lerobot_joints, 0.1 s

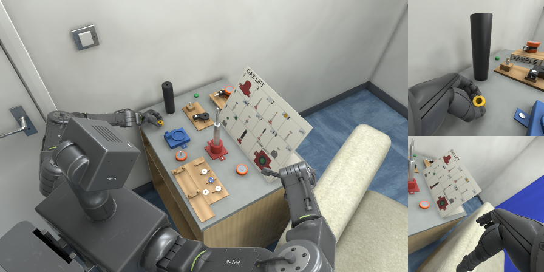R joints -5 133 -1 123 97 -33 46, 466 -325 1047, 0 0 -100, 100 0 0, 81, tips 13 -10 103, 18 89 104, 3 90 105, -11 90 102, -24 88 86. L joints 60 58 -92 73 32 -14 110, 628 368 757, 36 -50 -79, -81 -58 0, 19, tips 13 -24 104, 20 -56 105, 6 -56 105, -8 -34 52, -17 -33 47. Torso joints 673. Base. Camera -88 -389 1865, 53 37 -77, 56 -83 -1
{"right_j1.pos": -4.6, "right_j2.pos": 133.1, "right_j3.pos": -0.6, "right_j4.pos": 123.2, "right_j5.pos": 96.6, "right_j6.pos": -32.8, "right_j7.pos": 46.3, "right_grip.pos": 100, "right_thumb_x.pos": 12.5, "right_thumb_y.pos": -10.3, "right_thumb_z.pos": 103.3, "right_index_x.pos": 17.8, "right_index_y.pos": 89.0, "right_index_z.pos": 104.3, "right_middle_x.pos": 3.3, "right_middle_y.pos": 89.6, "right_middle_z.pos": 105.3, "right_ring_x.pos": -10.6, "right_ring_y.pos": 89.9, "right_ring_z.pos": 102.2, "right_little_x.pos": -23.7, "right_little_y.pos": 87.8, "right_little_z.pos": 85.8, "left_j1.pos": 60.4, "left_j2.pos": 58.2, "left_j3.pos": -91.9, "left_j4.pos": 73.4, "left_j5.pos": 32.1, "left_j6.pos": -14.5, "left_j7.pos": 110.3, "left_grip.pos": 23, "left_thumb_x.pos": 12.7, "left_thumb_y.pos": -24.5, "left_thumb_z.pos": 104.1, "left_index_x.pos": 19.9, "left_index_y.pos": -55.8, "left_index_z.pos": 105.1, "left_middle_x.pos": 5.6, "left_middle_y.pos": -55.9, "left_middle_z.pos": 104.8, "left_ring_x.pos": -8.3, "left_ring_y.pos": -34.0, "left_ring_z.pos": 51.6, "left_little_x.pos": -17.1, "left_little_y.pos": -32.9, "left_little_z.pos": 46.9, "t1.pos": 672.7, "forward.pos": 0.0, "left.pos": 0.0, "turn_left.pos": 0.0}

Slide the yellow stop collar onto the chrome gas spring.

{"right_j1.pos": -4.6, "right_j2.pos": 133.1, "right_j3.pos": -0.6, "right_j4.pos": 123.2, "right_j5.pos": 96.6, "right_j6.pos": -32.8, "right_j7.pos": 46.3, "right_grip.pos": 100, "right_thumb_x.pos": 12.5, "right_thumb_y.pos": -10.3, "right_thumb_z.pos": 103.3, "right_index_x.pos": 17.8, "right_index_y.pos": 89.0, "right_index_z.pos": 104.3, "right_middle_x.pos": 3.3, "right_middle_y.pos": 89.6, "right_middle_z.pos": 105.3, "right_ring_x.pos": -10.6, "right_ring_y.pos": 89.9, "right_ring_z.pos": 102.2, "right_little_x.pos": -23.7, "right_little_y.pos": 87.8, "right_little_z.pos": 85.8, "left_j1.pos": 60.4, "left_j2.pos": 58.2, "left_j3.pos": -91.9, "left_j4.pos": 73.4, "left_j5.pos": 32.1, "left_j6.pos": -14.5, "left_j7.pos": 110.3, "left_grip.pos": 5, "left_thumb_x.pos": 13.7, "left_thumb_y.pos": -35.4, "left_thumb_z.pos": 101.1, "left_index_x.pos": 19.0, "left_index_y.pos": -50.1, "left_index_z.pos": 103.6, "left_middle_x.pos": 5.4, "left_middle_y.pos": -50.7, "left_middle_z.pos": 103.0, "left_ring_x.pos": -8.3, "left_ring_y.pos": -34.0, "left_ring_z.pos": 49.4, "left_little_x.pos": -17.2, "left_little_y.pos": -33.0, "left_little_z.pos": 44.6, "t1.pos": 672.6, "forward.pos": 0.1, "left.pos": 0.0, "turn_left.pos": 0.0}
